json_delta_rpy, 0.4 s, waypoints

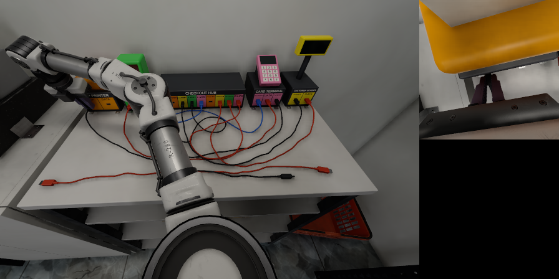R 760 472 51, 30 1 -95, 4 -100 0, 11. Base. Head 0 49. Camera 248 0 428, 66 0 -75, 0 -100 0

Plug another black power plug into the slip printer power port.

{"arm": {"position": {"x": -1.5, "y": -0.3, "z": -0.2}, "rotation": {"roll": -0.1, "pitch": 0.2, "yaw": 0.0}, "grip": 0.21}, "base": {"forward": -0.6, "left": 0.0, "turn_left": 0.0}, "head": {"pan": 0.0, "tilt": -0.2}}
